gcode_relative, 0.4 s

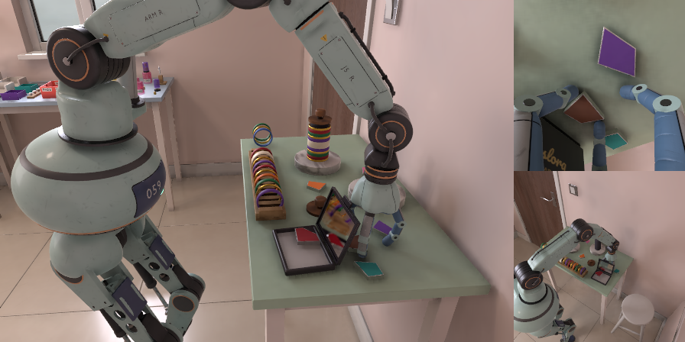R 568 -30 15, -3 -1 -100, 70 -72 -1, 64, tips 0 -40 146, 34 20 146, -35 20 147. Base. Camera 480 -665 494, -20 86 -46, 98 22 -2

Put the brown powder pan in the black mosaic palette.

G91 G1 X0.0 Y0.0 Z0.0 A0.0 B0.0 C0.0 S47.7
M100 (thumb) 0.0 9.9 0.5
M100 (index) -6.4 -3.6 -0.2
M100 (middle) 6.8 -4.1 -0.3
